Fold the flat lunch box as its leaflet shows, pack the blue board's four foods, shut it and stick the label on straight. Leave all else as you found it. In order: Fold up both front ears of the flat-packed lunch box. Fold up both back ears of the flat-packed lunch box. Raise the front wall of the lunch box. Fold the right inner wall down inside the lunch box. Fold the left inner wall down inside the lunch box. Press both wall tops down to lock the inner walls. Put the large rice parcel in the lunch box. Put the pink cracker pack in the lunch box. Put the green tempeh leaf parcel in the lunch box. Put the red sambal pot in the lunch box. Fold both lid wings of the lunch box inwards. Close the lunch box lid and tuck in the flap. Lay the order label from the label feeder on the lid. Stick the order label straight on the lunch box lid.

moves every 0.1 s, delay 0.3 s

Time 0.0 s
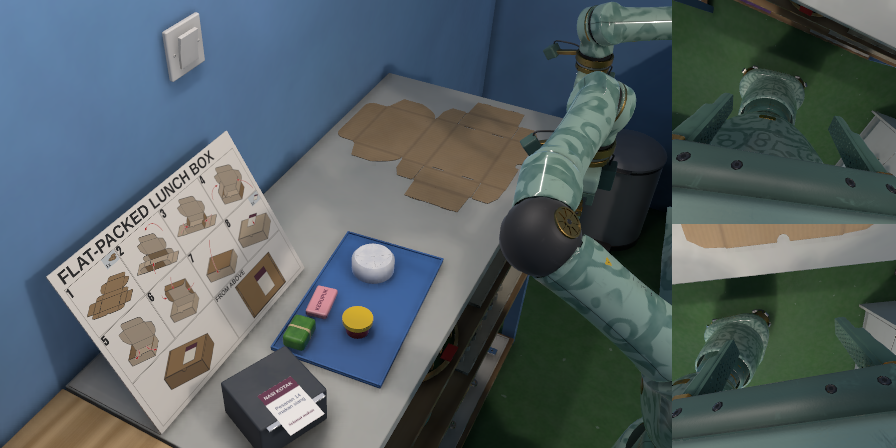C539 R624704577500600499536501593110e697651574 L594687479500600500536500593110e561638414

hold
R501497499e501493497 L501497499
R501492499e501477491 L502492499e503493499
R502485499e501464487 L502485499e506486497
R502478499501500501500e500459486 L502479499500500501500e508479496
R501473499e500459487 L501474499e510476495
R500472499e499461489 L501473499e510475495
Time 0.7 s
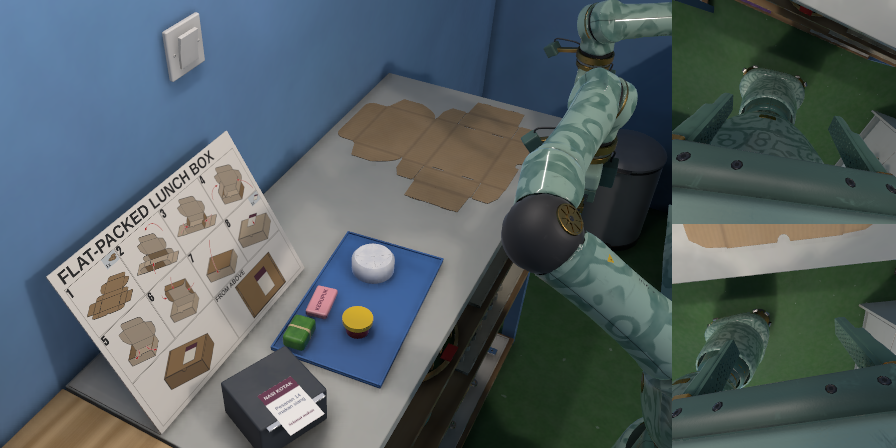C539 R625702577500600499536501593110e697647573 L595684478500600500536500593110e562637414

R500475500e499466492 L501476500e509477495
R500478500e499471495 L500479500e508479496
R500479500e499473496 L500479500e507479496
R500479499e499473496 L500478500e507479496
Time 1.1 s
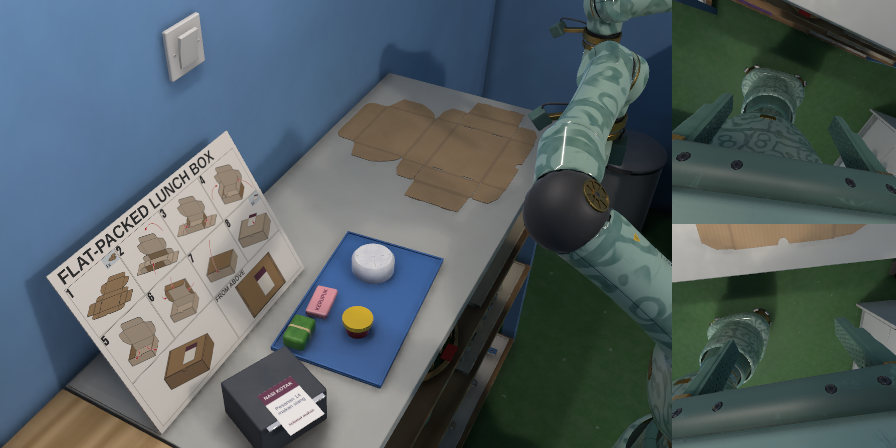C539 R625690576500600500536500593110e697626566 L595673478499600500536500593110e567625412

R501479499e499474496 L501478500e507479496
R500480500e499475497 L500480500e507479497
R500479500e499475497 L500481500e506480497
R499478500e498474497 L499479500e506479497
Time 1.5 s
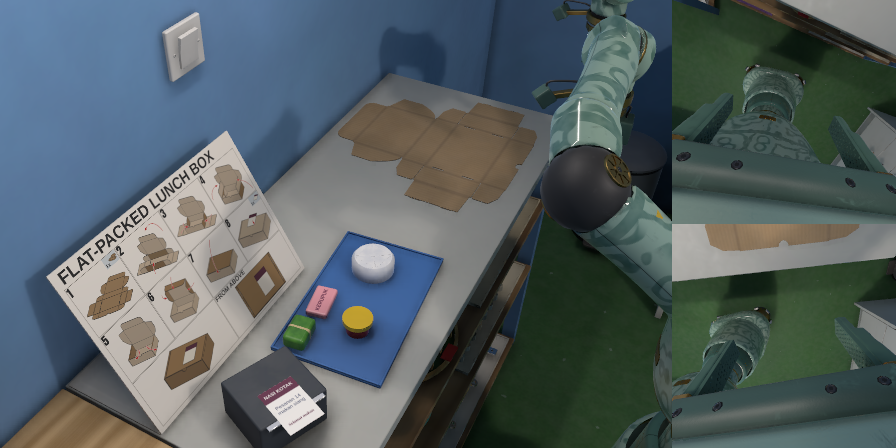C539 R625682576500600500536500593110e696618565 L595665478499600500536500593110e569618411

R500478499e498474497 L500478499e507478497
R500479500e498475497 L500479500e506478497
R500481500499500500500e497475498 L500481500e505480497
R499486500e496478500 L499486500e503483498
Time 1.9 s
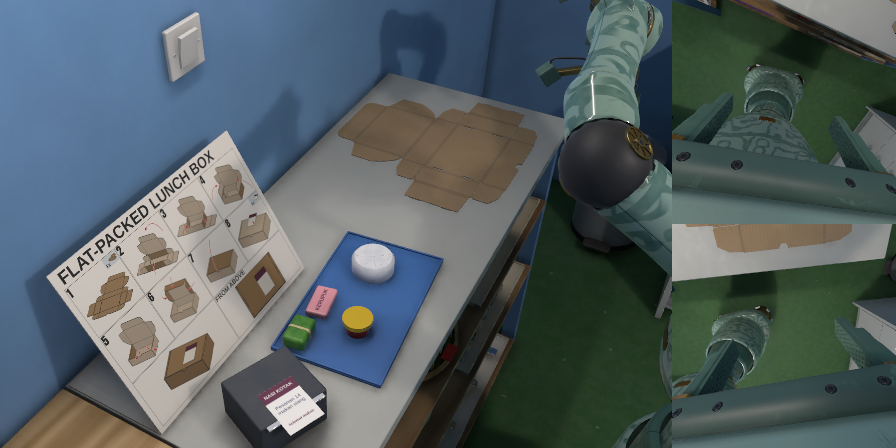C539 R625673577500600500536500593110e695604563 L595655478499600500536500593110e573607410

R499492500e497485500 L499492500500500499500e502489499
L499498500
R500500500
hold
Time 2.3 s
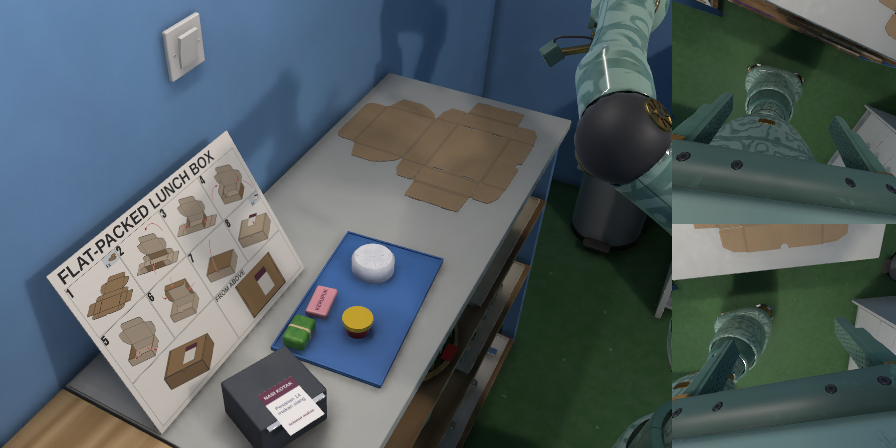C539 R625667577500600499537501593110e694595563 L595649478499600500536500593110e574600409

hold
hold
B501498499
B503491498
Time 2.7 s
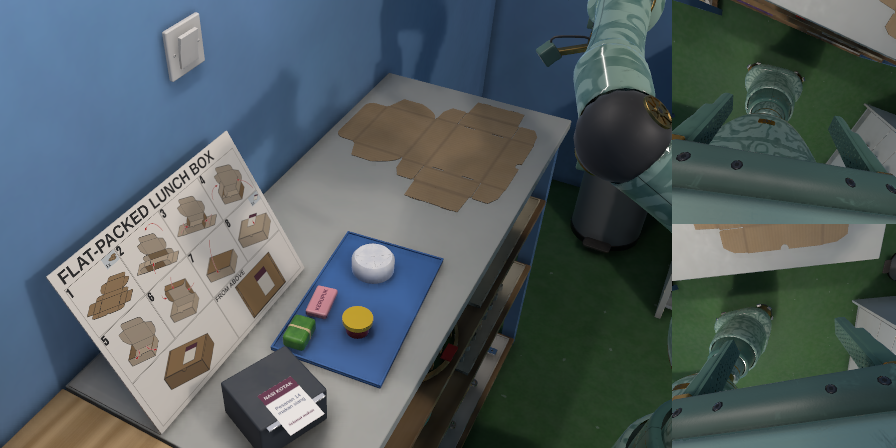C539 R624667577500600499537501593110e694595563 L594649479500600500536500593110e574600409

B507482496
B510472494
B513462491
B516455489
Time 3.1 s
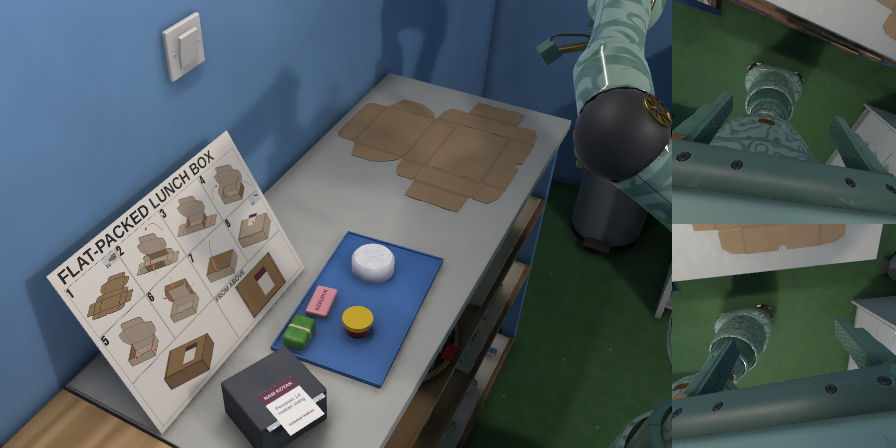C539 R625666579500600499537501593110e694595564 L594649481500600501536500593110e574600411

B519447488
B521441487
B522438486
B524435485
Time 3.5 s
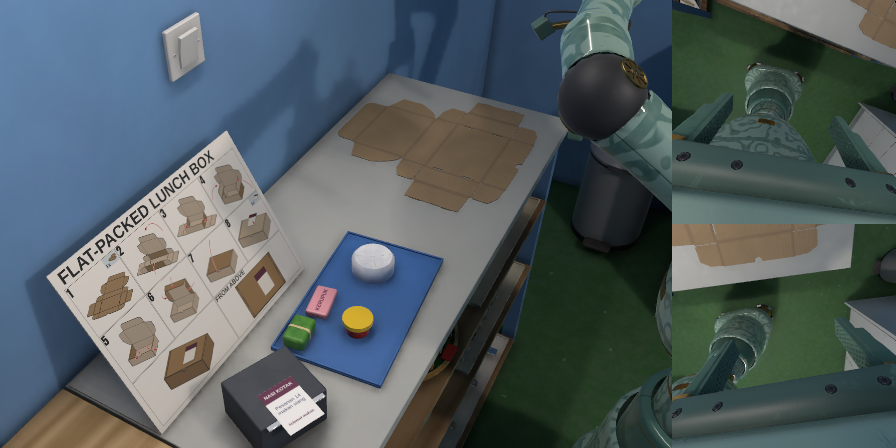C539 R630666601500600499540501592110e699595586 L596649504500600500539500592110e574600436

B524433485
B523434485
B523437485
B522440486
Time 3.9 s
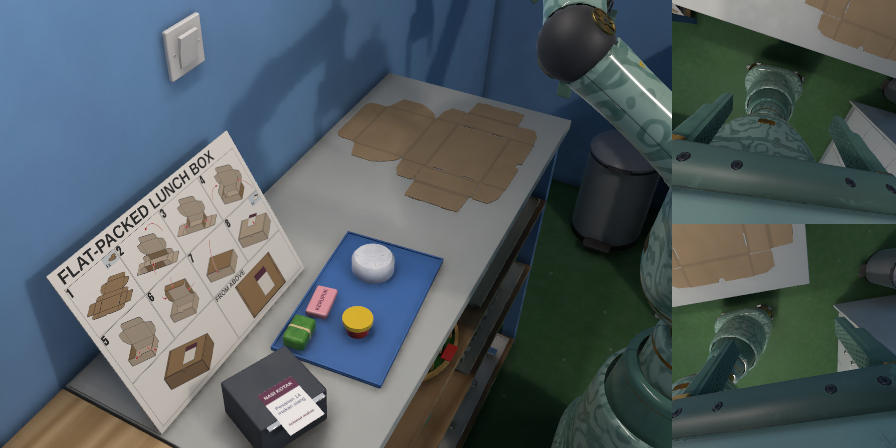C539 R637667628500600499543501590110e704595606 L600649532500600500543500590110e575600460

B519445487
B517451489
B515460491
B512468493
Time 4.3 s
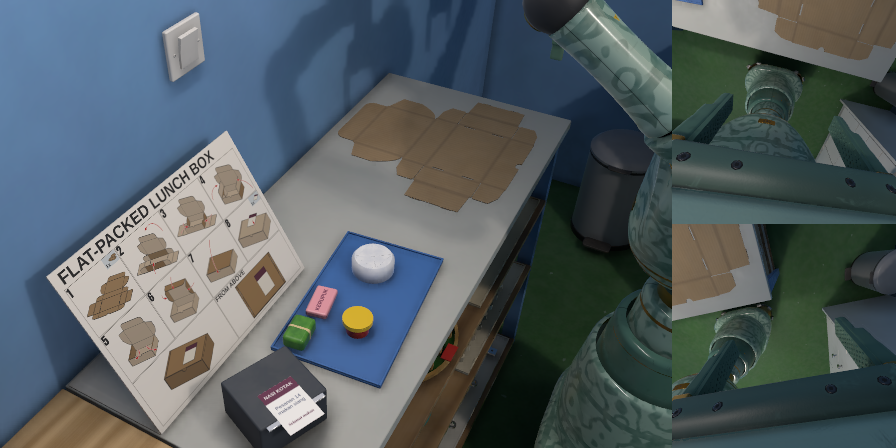C539 R647667660500600499547501588110e714595638 L605649566500600500547500588110e577600500

B508478495
B504488497
hold
hold
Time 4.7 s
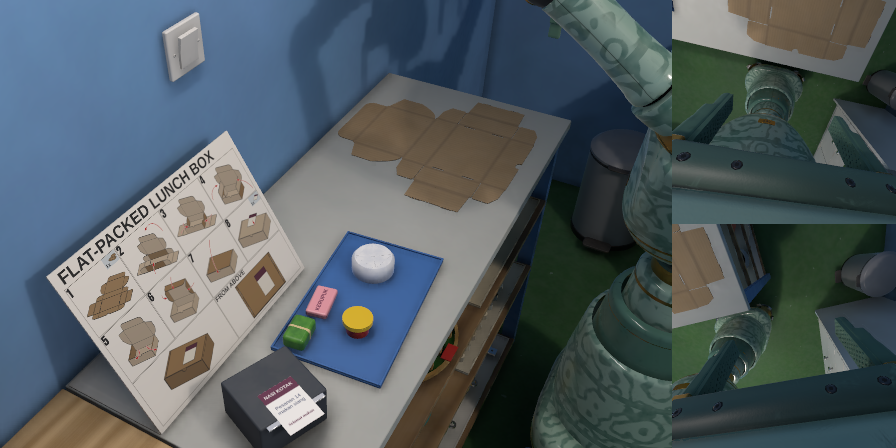C539 R652667675500600499549501587110e718595650 L608649582500600500549500587110e579600514

hold
hold
hold
hold
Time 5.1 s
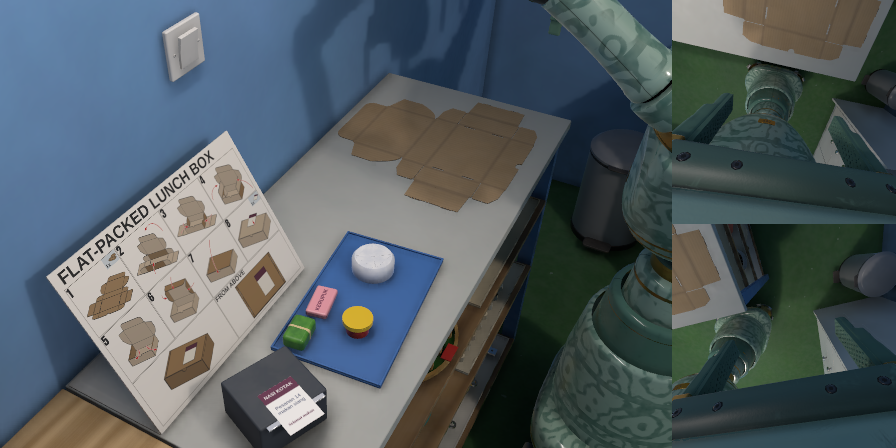C539 R652667676500600499549501587110e719595653 L609649583500600500549500587110e579600518

hold
hold
hold
R496506494500500500493e498505505 L497501498503492491494
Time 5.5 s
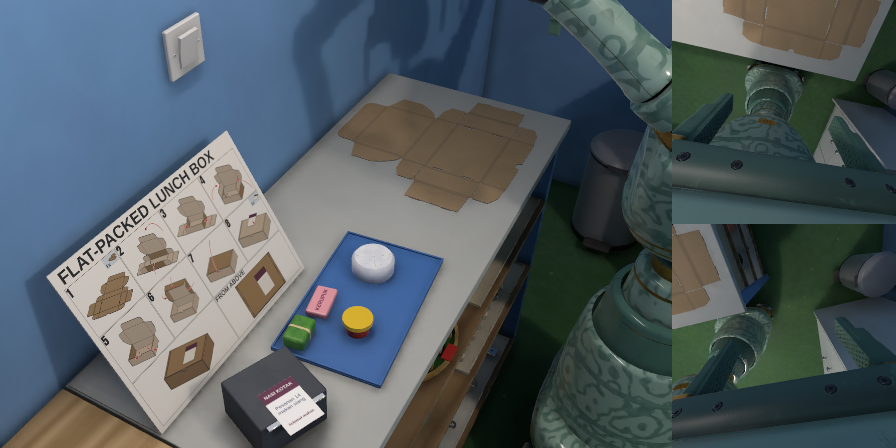C539 R652667677500600499549501587110e719595653 L609649584500600500549500587110e579600518

R491512488500500500485e496509510 L493502497506484482487
R487515486e492508510 L488503496507480477500
R486514486500500500493 L488502496506480477494
R488515486 L490500497505479477500
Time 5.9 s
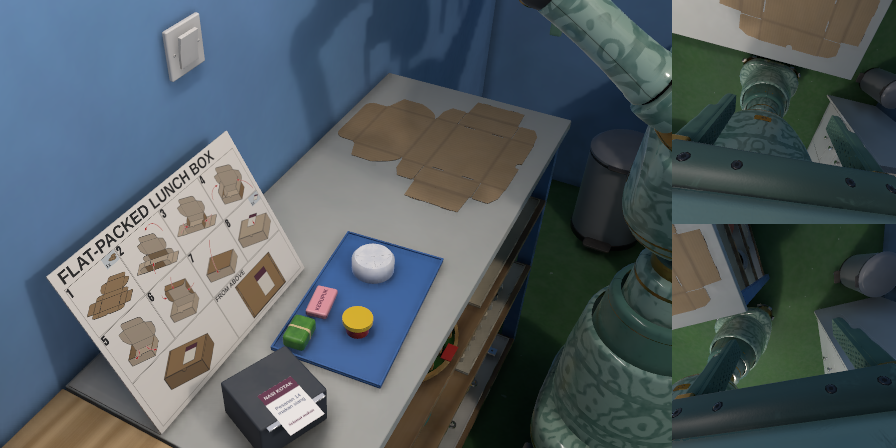C539 R651669674500600499549501587095e718597655 L607650583512599505539491592097e574605514

R489514486500500500493 L491498498505479477493
R489514486 L490498498504478477500
R488514486500500501492 L489498498504479477494
R488515486500500501500 L487496499503479476500
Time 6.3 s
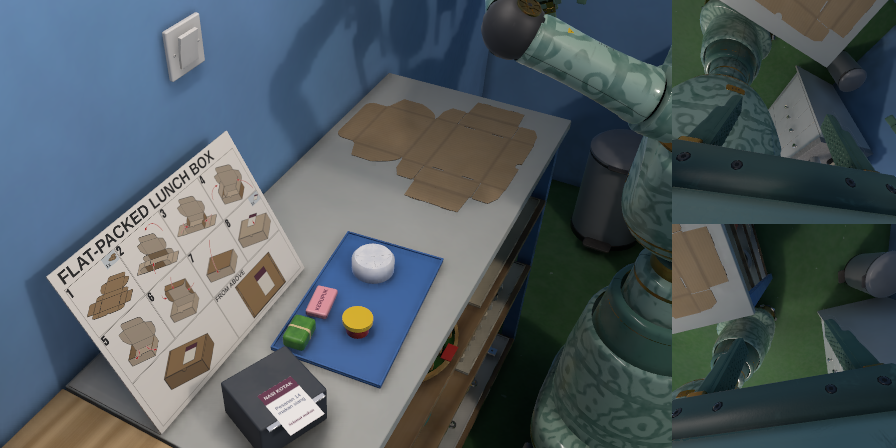C539 R646675669500600499550501587081e714597657 L603650582537591519509477597084e566616505

R488515486500500501493e486504506 L486495500502478476493
R488514486e485506507 L486495500501478477500
R488514486500500500493e485507507 L485494499501479477494
R489514486e484506506 L483493499500479476500
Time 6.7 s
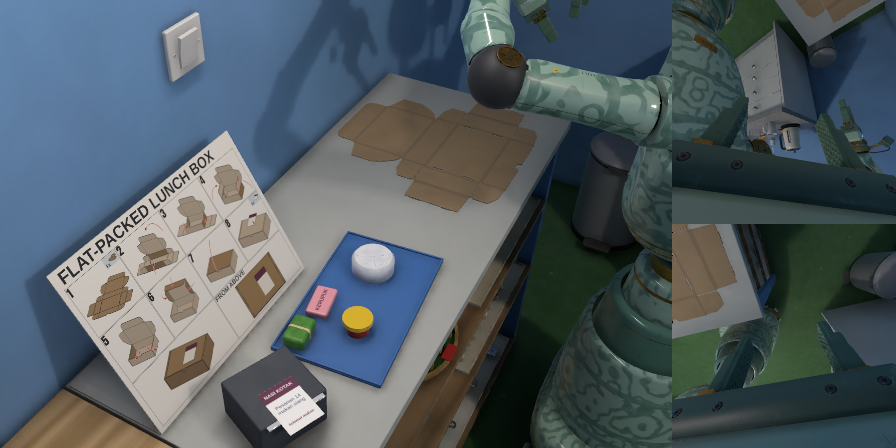C539 R641681664500600499550501587066e708597658 L598649582556573538470475592071e561630494

R489515486500500500492e484507506 L480494499500479475493
R488515486e483505505 L479494499500479475500
R488515486500500501493e483508506 L478494499499480476494
R488514486e484510507 L476494499499480475500
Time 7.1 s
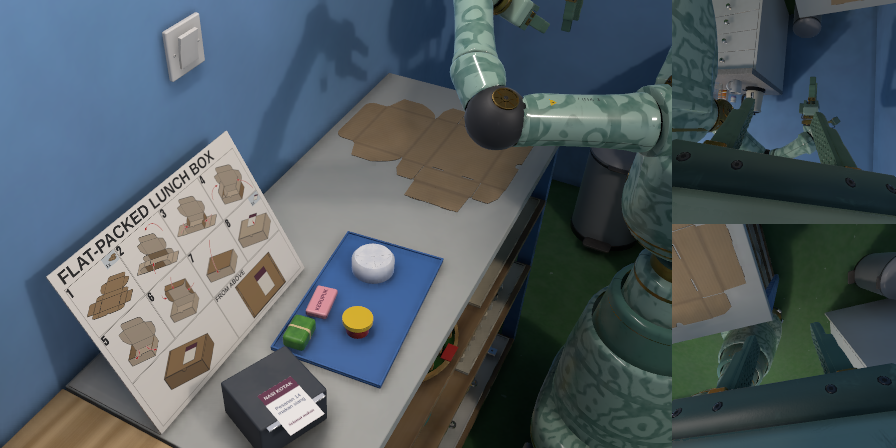C539 R636687658500600500550500587051e701599660 L591646582563552558437492577058e560641483

R489514486500500500493e484511507 L475495498499480475493
R489515486e482509505 L473496497499481475500
R488515486500500500492e481509504 L472496496498481475494
R488514486e483512505 L471497495498481474500
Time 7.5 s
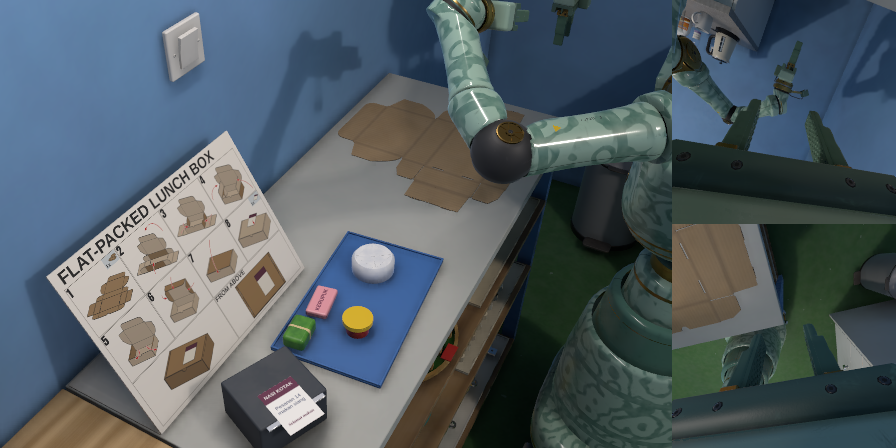C539 R631694652500600500550500587037e693602663 L581644581558530575419519555045e562649473

R488514487500500501493e484515506 L471499495499482474493
R489514487e484515505 L469500494499482474500
R488515486499500501493e483514504 L468501494499482474494
R488515485e480512501 L469503492499483474500
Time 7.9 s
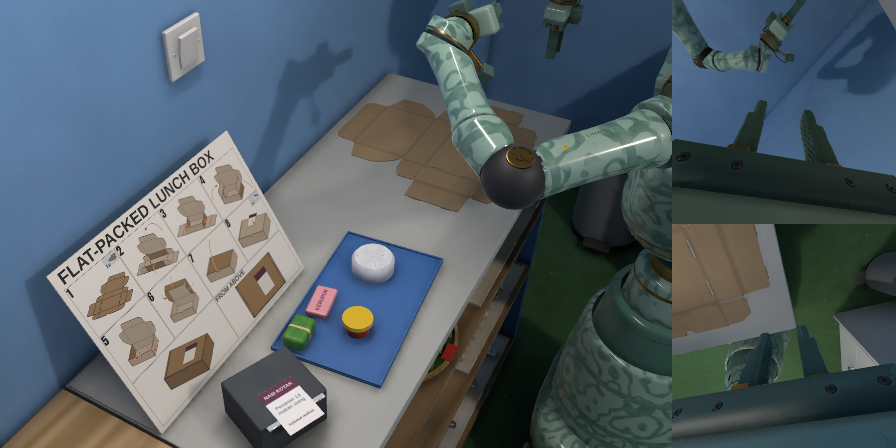C539 R625701646500600500550500587022e683608665 L567643579541511590422555529032e566655462

R488514486500500500494e480511500 L470506491499484474493
R489514486e480511499 L469507491499484474500
R489514487e482511499 L468508491499484474494
R491511489e486509499 L470510490499484474500
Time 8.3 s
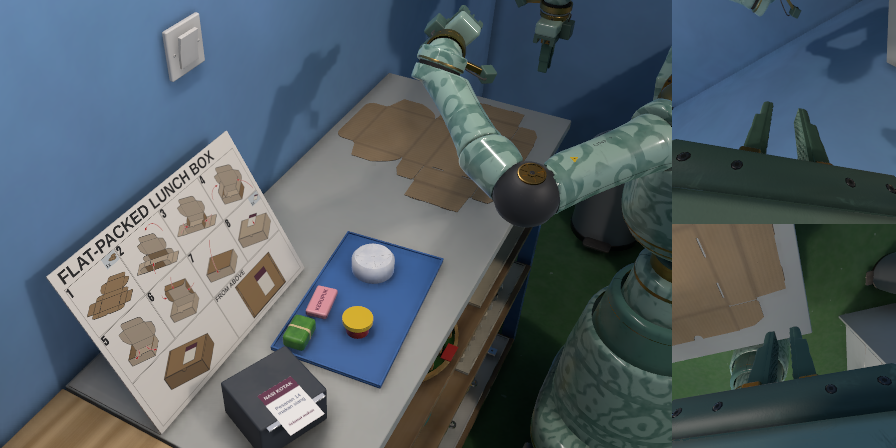C539 R620707641500600500550500587008e677612666 L555643576523502597440579513019e568656457

R493509491500500501492 L471512488500484474495
R494507493 L472513488500484475500
R495508494 L471516487500484473494
R500517497501500500500 L466524483501480464500
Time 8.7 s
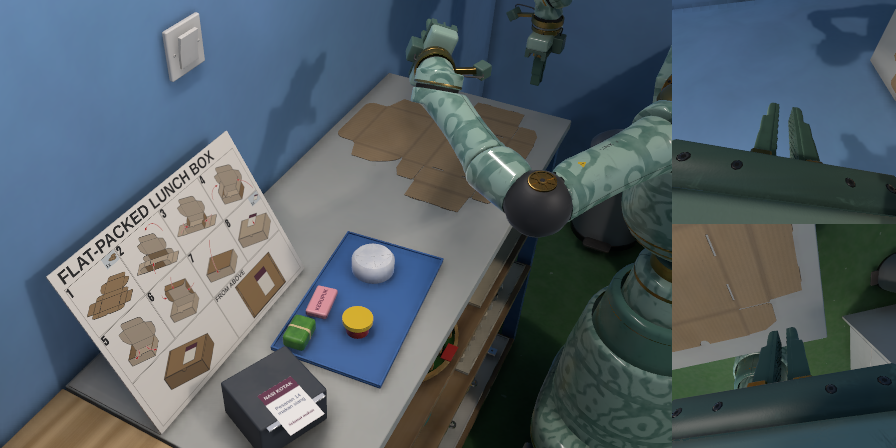C539 R616712635500600500550500587000e668617665 L541648572497498600477597501006e572656451

R505527500502500499500 L461536479501475455500
R508532501502500499500 L463544476502472450500
R508531502502500499500e493524505 L470548477502471450500e501485497
R507525501502500499500e498526507 L481552479501472451500e497482504
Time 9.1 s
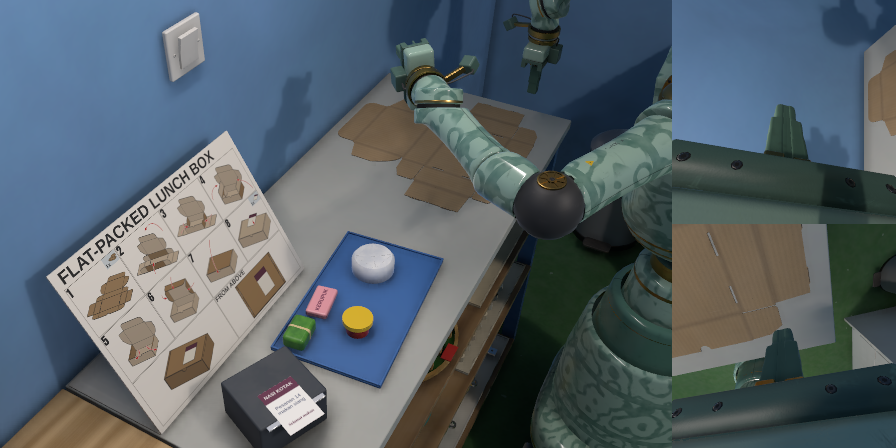C539 R615718634500600501550499587000e664619664 L528656566474503596520598502000e574653448

R505519501e499520505 L492557483500473452500e494482508
R503510501 L501553487499473455500
L512554490498474455500
L523550495496476458500
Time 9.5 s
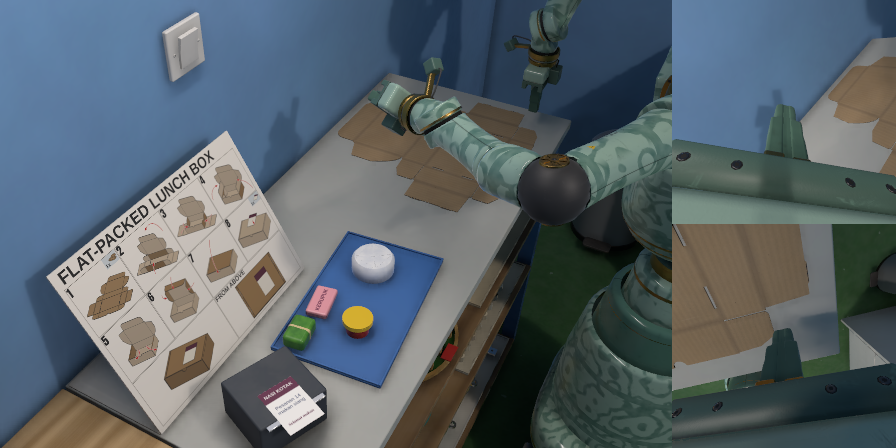C539 R618731634503600504550495586000e660629666 L517679556448533579578555529000e573644448

L531546499494477460500
L539541503491479463500
L546535506489480465500e485487535
L553528508487482468500e486484539
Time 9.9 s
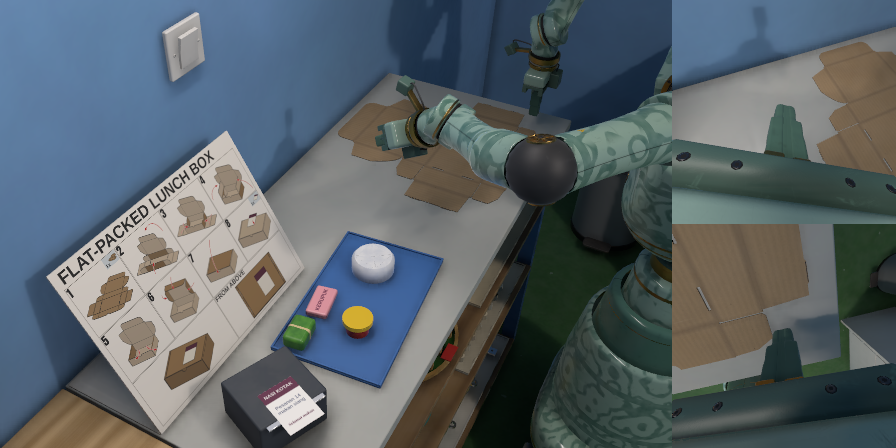C539 R618732635502600504550495586000e661630666 L525701554454567559582505558000e569642455

L557520510484485472500e487481544
L560512510481488476500
L560505509479491480500
L559496510479494486500
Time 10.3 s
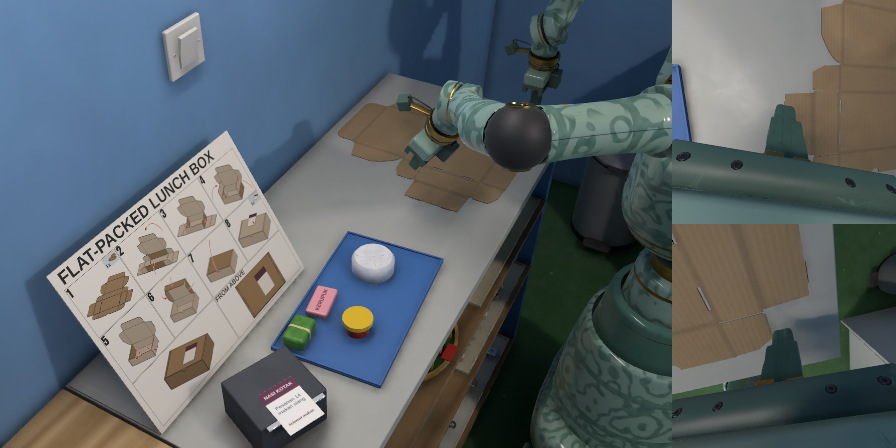C539 R618732635502600504550495586000e660630666 L542713556476589539562484576000e564638466

L556495507479496490500
L538507502485499495500
L516522497492500499500
L505531493
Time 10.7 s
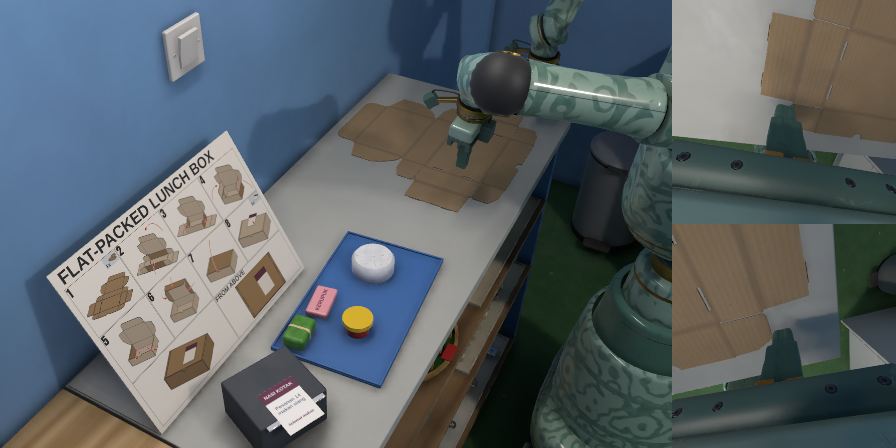C539 R618732635502600504550495587000e660630666 L567715560496600509549494587000e561629487

L503532493498501501500
L503526495e496524502
L502518496499500501500e497521500
L500509497
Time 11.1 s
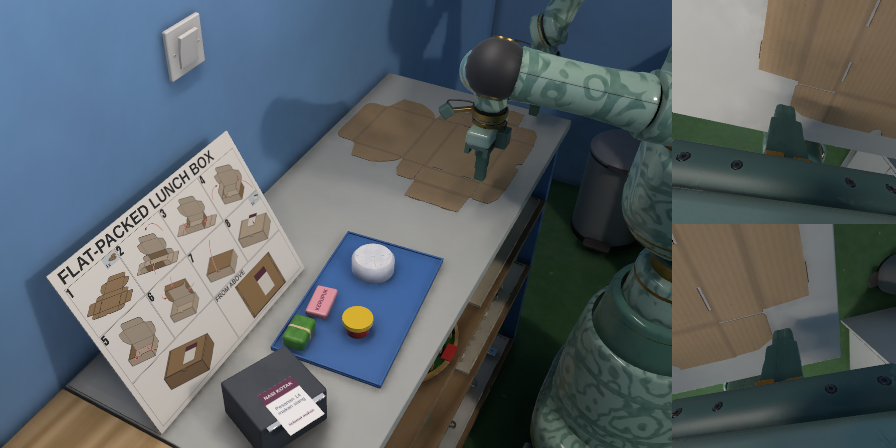C539 R618732635502600504550495587000e660630666 L574726558498600497548504588000e561632501

hold
L501500500
hold
hold
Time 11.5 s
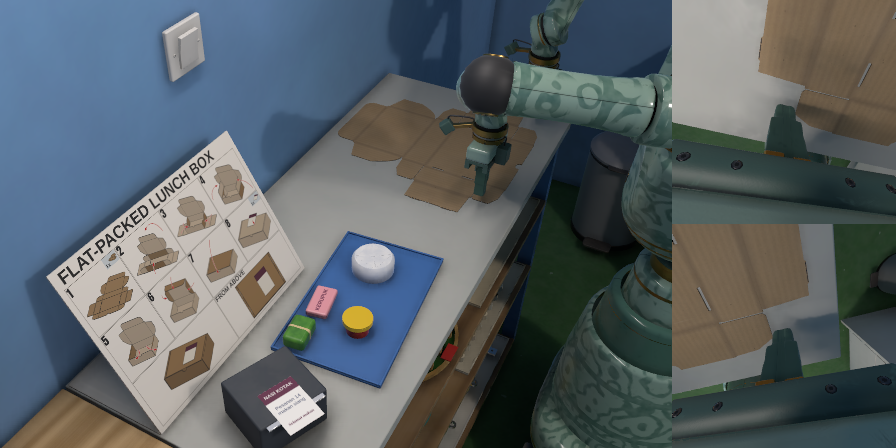C539 R618732635502600504550495587000e661630666 L574731557498600496548505588000e560637500

hold
Re502505502
Re505511505
Re507512506
hold
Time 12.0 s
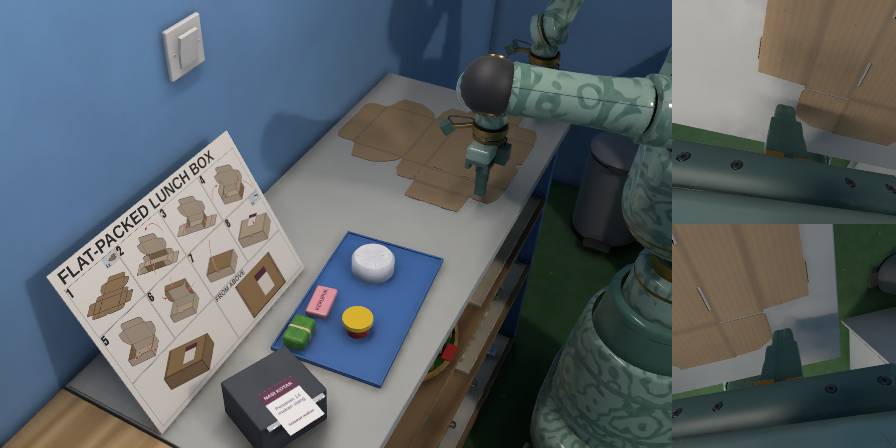C539 R618732635502600504550495587000e661630666 L574731557498600496548505588000e560637500

hold
hold
hold
R506477509498500501500
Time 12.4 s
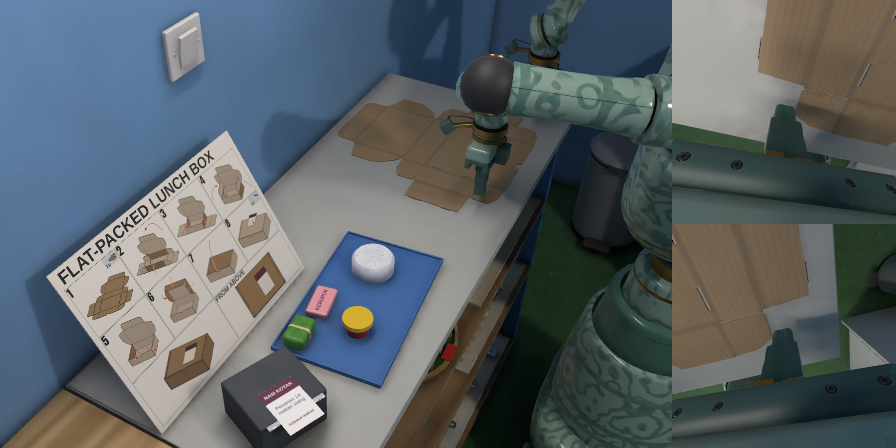C539 R618731635502600504550495586000e663633668 L574731557498600496548505588000e560637500

R513456518497500502500e543479513 Le500499500
R521453529497500502500e555477513
R527465537e554483509
R530474544
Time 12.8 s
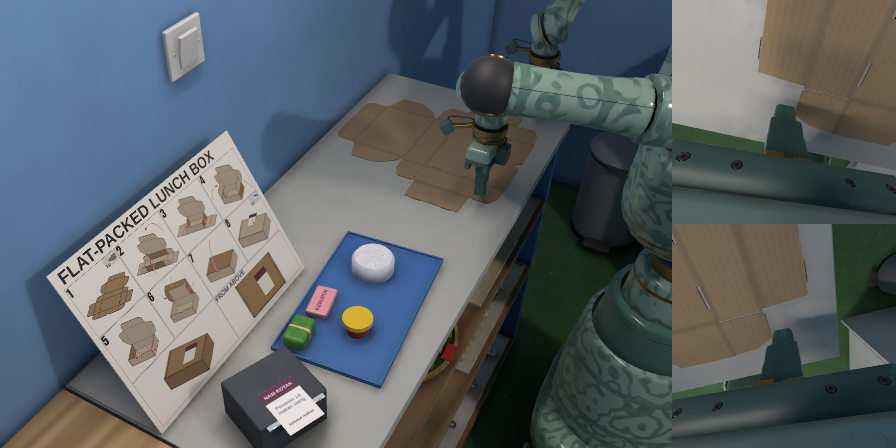C539 R619729636502600504550496587000e665632668 L574731557498600496548505588000e560637500

R533479548
R535482550
R533483547
R521490529500500499500e530512499
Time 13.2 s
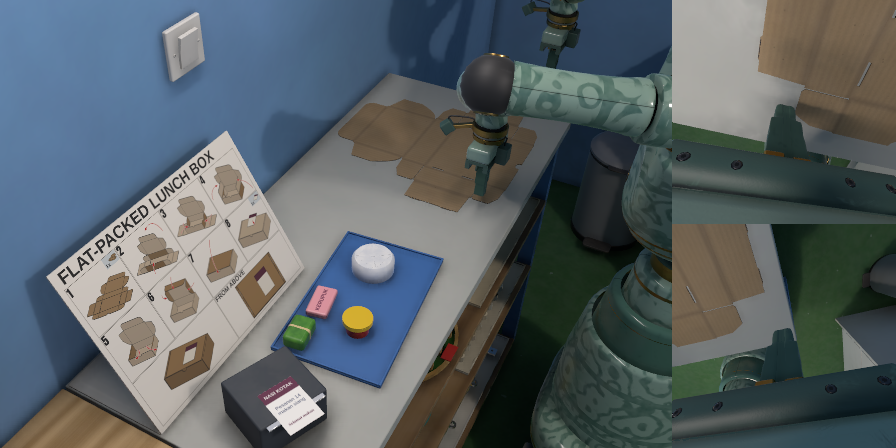C539 R629713650500600501550500587000e689625673 L574731557498600496548505588000e560637500

R508496511e511507500
hold
hold
hold
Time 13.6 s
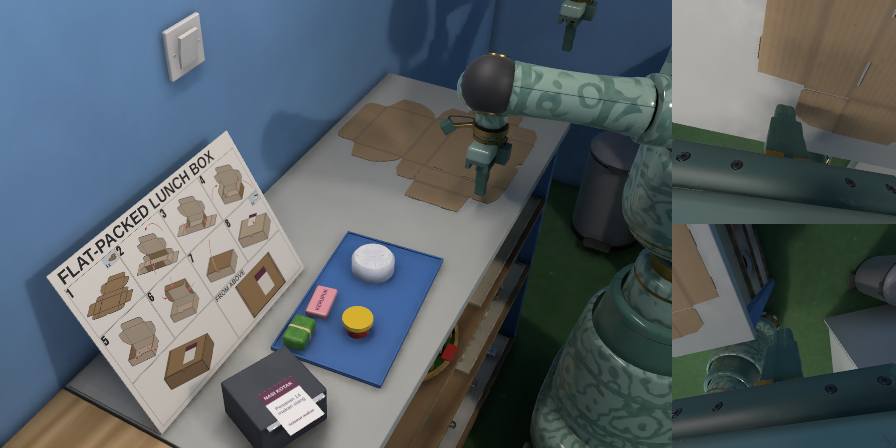C539 R641707668500600500550501587000e710630674 L574731557498600496548505588000e560637500

R502500501500501500500
R503500502
R505499504500503500500
R507499506500504500500e507499498
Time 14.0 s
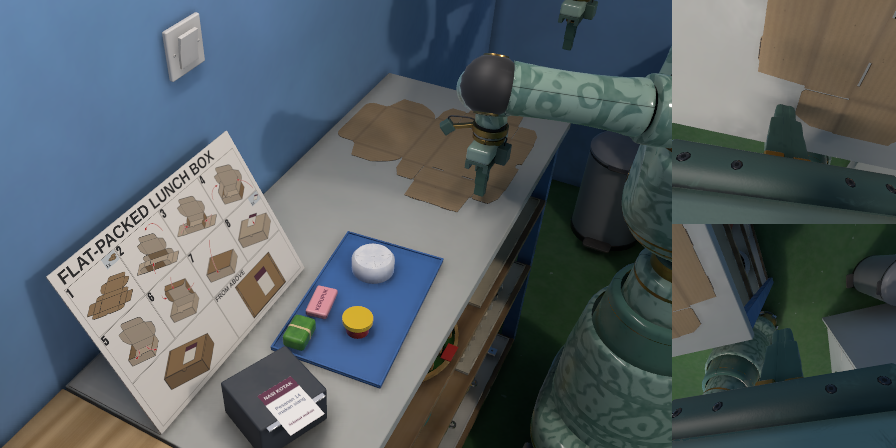C539 R641707668500600500550500587000e710630674 L574731557498600496548505588000e560637500

R510500507500506500500e510500498
R511501508500507501500e513501497
R513501509500508501500e515502497
R515503508499509501500e516508497
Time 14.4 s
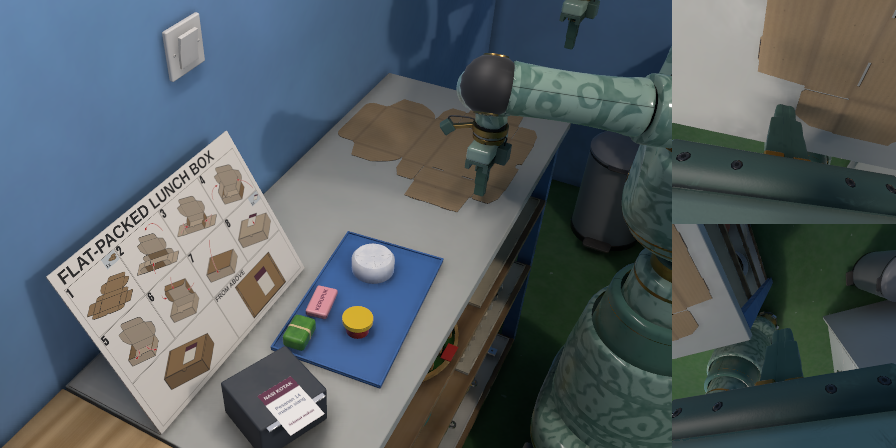C539 R643707670500600500553500585000e712630673 L574731557498600496548505588000e560637500

R515504507499510501500e519508496
R515507505498510501500e519511496
R513509503497510502500e517515496
R512511500496510502500e517516495
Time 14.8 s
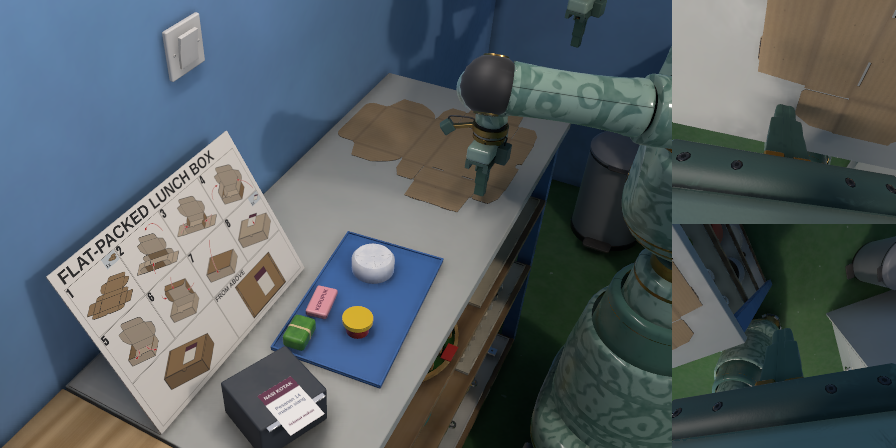C539 R649708674498600499564502577000e720633672 L574731557498600496548505588000e560637500

R509514495495510502500e515519495
R504515491493509502500e509523497
R499516487493507503500e506526499
R494517482492506503500e503528498 Le501500500
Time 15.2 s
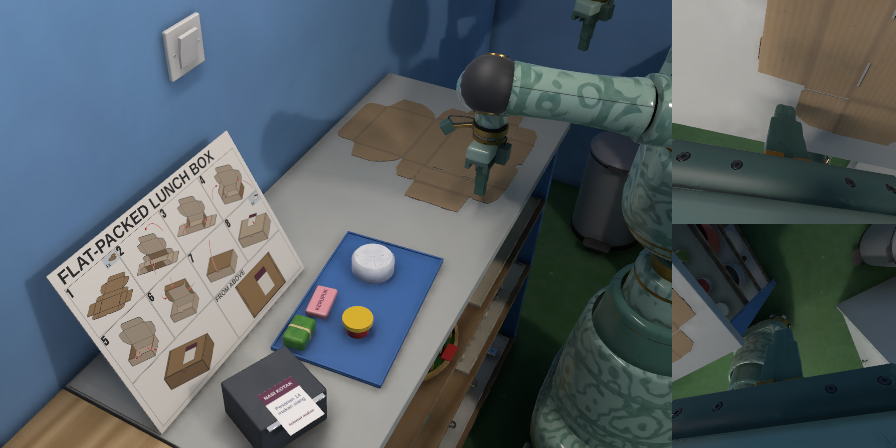C539 R654711675495600495573507568000e726638671 L574731557498600496548505588000e560637500

R489517478492504503500e497531499
R482516474492502503500e491530501
R477513471493500503500e486527502
R475513467493498503500e479524504
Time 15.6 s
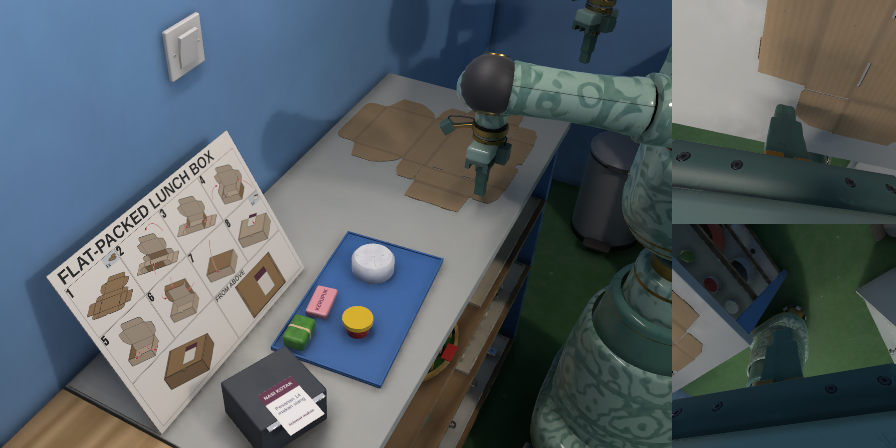C539 R654718669491598485580516558000e729649670 L574731557498600496548505588000e560637501

R472509467494496502500e475521505
R471506466495494501500e471519505
R471503466497493501500e467513506
R473501468499492501500e465507506
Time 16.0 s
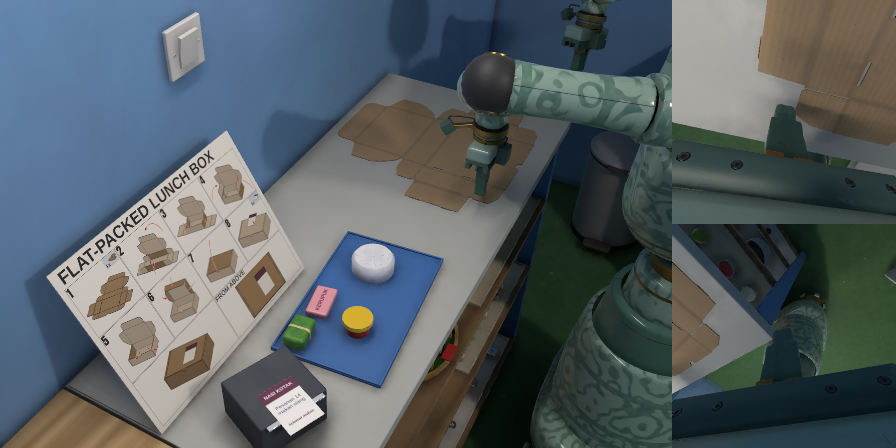C539 R643725655487596474578526556000e721663671 L574731557498600496548505588000e560637501

R475499470500491500500e463503505
R477497473502490499500e463497505
R480496477504490499500e463491505
R484496482506491499500e466486504
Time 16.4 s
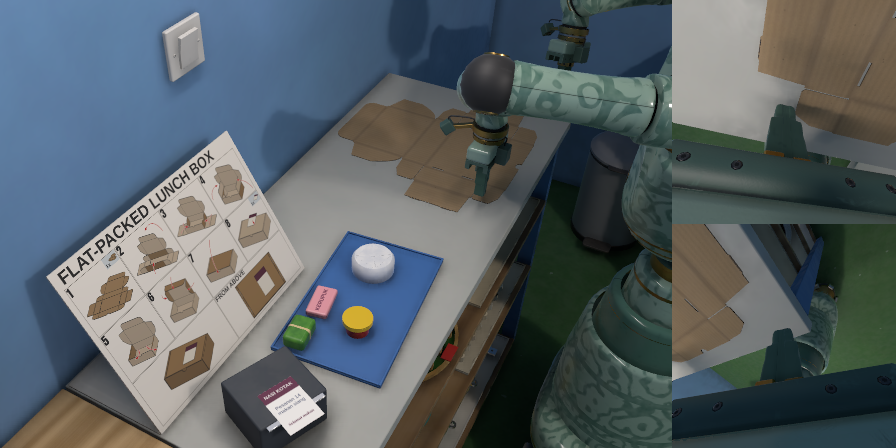C539 R632726643489594469573529562000e710667673 L574731557498600496548505588000e560637501

R487495487508492499500e467484502
R489495491509492498500e469481501
R491495495509493498500e472480500
R493495500509494498500e475479499
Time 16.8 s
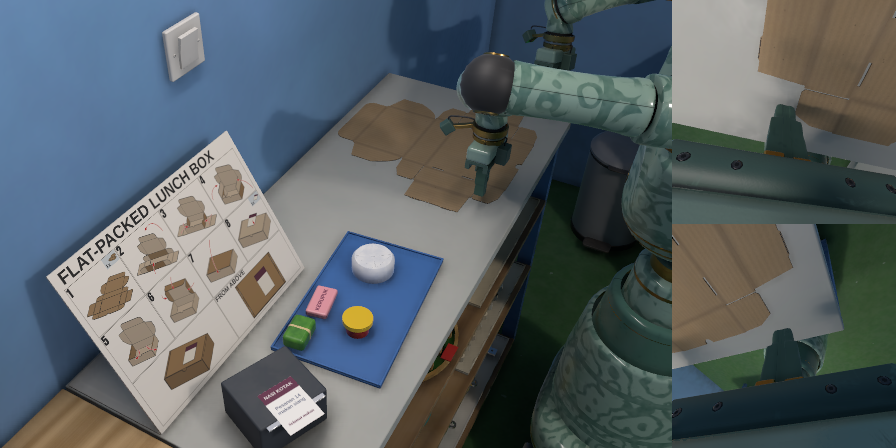C539 R623725633495597475562523575000e691662675 L574731557498600496548505588000e560637501

R495495503510495498500e479479499
R496495505509496498500e482480498
R497494505508497499500e486481498
R498495506508497499500e488483498
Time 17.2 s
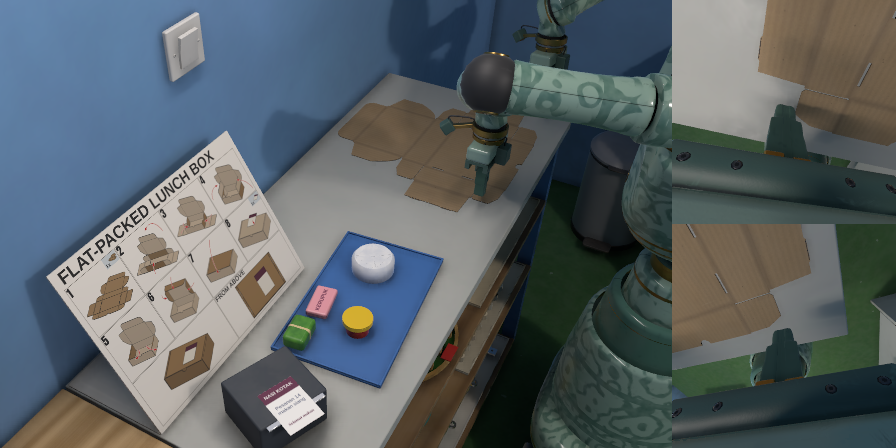C539 R620723631500599486556512582000e682656675 L574731557498600496548505588000e560637501

R499496506507498499500e489486497
R499496505505499499500e493489498
R500497503503499499500e496493499
R501499501e497496499
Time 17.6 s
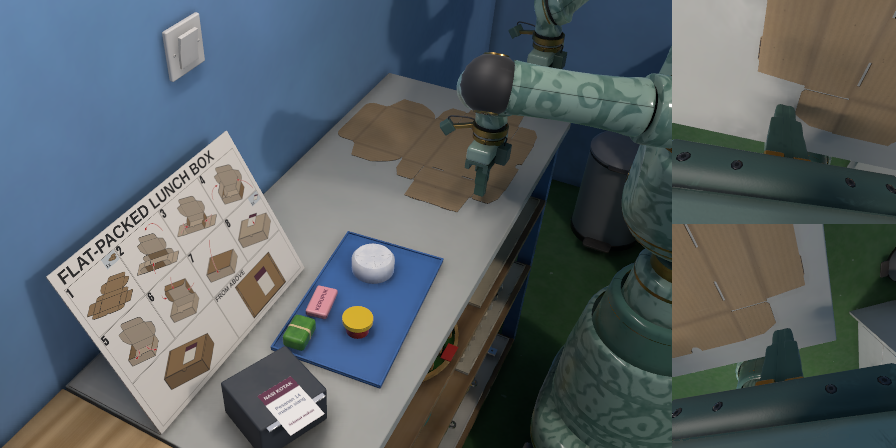C539 R618722634502600499552500586000e676648674 L574731557498600496548505588000e560637501

R500499501501500500500e498499499
R500499500
hold
hold
